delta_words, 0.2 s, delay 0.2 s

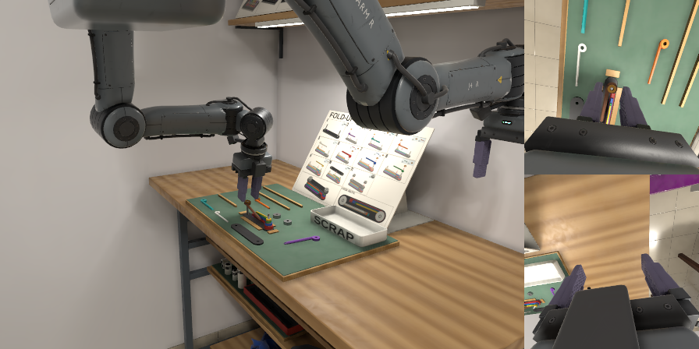R 466 228 780, 0 100 0, 51 0 -86, 94. L -37 373 1105, -11 97 20, 86 0 51, 30. Base. Camera 452, 0 28 96, 100 0 0

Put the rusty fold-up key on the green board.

R right 0 L left 1 down 10 away 2 tipaway 0 B500500500
